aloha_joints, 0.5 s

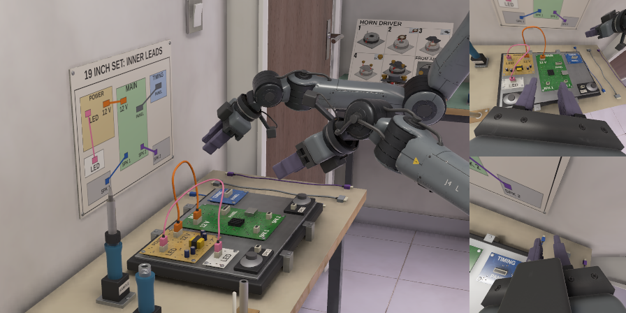R joints 25 13 -12 76 -14 -53 -1, 708 -252 143, 70 1 -71, 34 -88 33, 25. L joints -9 22 -33 131 7 -58 -166, 438 72 212, 74 -32 -59, -39 -92 1, 43. Torso joints 469. Base. Camera 169 1344 645, 27 -91 -30, -96 -28 0
[-0.164, 0.390, -0.577, 2.280, 0.117, -1.016, -2.902, 0.46, 0.436, 0.226, -0.210, 1.329, -0.244, -0.922, -0.023, 0.26, 0.469, 0.000, 0.000, 0.000]

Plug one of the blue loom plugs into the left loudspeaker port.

[0.160, 0.377, -1.193, 1.922, 0.981, -0.841, -3.007, 0.46, 0.525, 0.098, -0.121, 1.029, -0.099, -0.760, 0.113, 0.26, 0.468, 0.000, 0.000, 0.000]
